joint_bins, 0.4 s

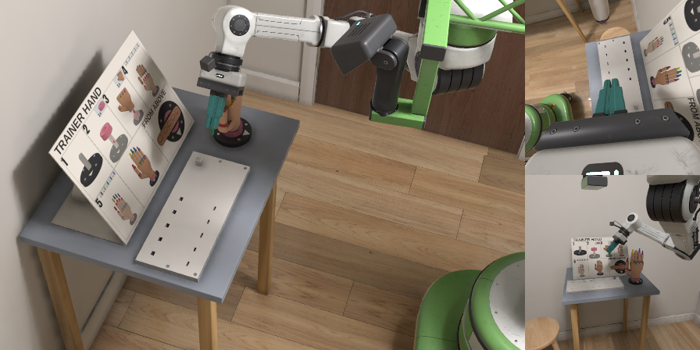R joints 63 57 -75 95 -89 84 -57, 804 16 236, 8 64 -76, 99 -13 0, 1. Torso joints 458. Base. Camera 461 1322 1641, 11 -64 -76, -98 -20 3

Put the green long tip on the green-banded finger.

145 145 141 110 150 151 102 1 128 128 128 128
